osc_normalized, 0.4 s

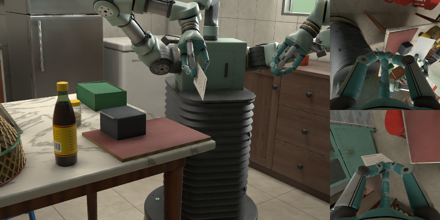R 465 -179 228, 69 -5 -72, -63 44 -64, 0, tips 0 -6 147, 5 3 145, -8 6 145. L 465 97 230, 0 -60 -80, 87 -40 30, 0, tips 0 7 146, 7 -4 147, -7 -4 147. Base. Camera 1652 -496 453, -94 18 -27, 18 98 2

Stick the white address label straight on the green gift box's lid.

[0.028, 0.136, -0.027, -0.411, 0.011, 0.209, 1.00, 0.000, 0.000, 0.000, 0.000, 0.000, 0.000, 0.000, 0.000, 0.000, 0.000, 0.002, 0.000, 0.000, 0.000, 0.000, 1.00, 0.000, 0.000, 0.000, 0.000, 0.000, 0.000, 0.000, 0.000, 0.000, 0.000, 0.000, 0.000]
